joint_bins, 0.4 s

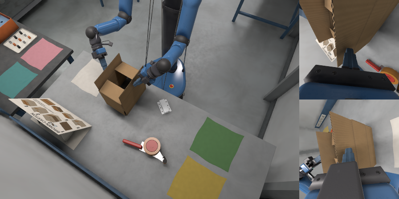R joints 1 14 103 38 -84 16, 606 -91 264, 46 60 -66, 2 -74 -67, 0. L joints 7 13 104 40 -87 14, 602 137 265, 48 -58 -65, -1 74 -67, 0. Torso joints 798. Base. Camera 1016 551 1239, -34 -27 -90, -53 85 -5

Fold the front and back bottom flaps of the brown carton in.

126 128 128 127 129 130 0 126 128 129 127 128 130 0 128 128 128 128
